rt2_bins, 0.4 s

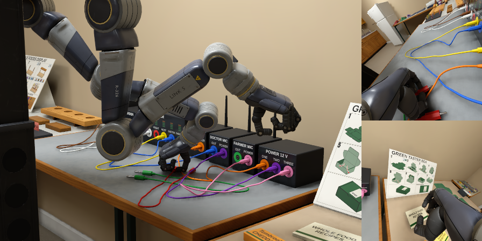R 361 -472 210, 24 4 -97, 71 -69 15, 12, tips 17 28 106, 17 66 107, 6 43 74, -10 40 66, -21 39 60. L 427 -3 -2, 17 13 -98, 60 -80 0, 0, tips 18 -35 106, 19 -57 107, 7 -44 72, -10 -41 63, -22 -39 58. Base. Camera -620 -1300 504, 62 75 -20, 77 -64 0

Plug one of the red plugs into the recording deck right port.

0 128 128 128 128 128 128 222 128 128 128 128 128 128 128 128 128 128 128 128 128 128 128 127 129 137 128 128 128 255 128 127 127 128 130 126 128 128 124 128 128 125 129 127 126 128 128 128
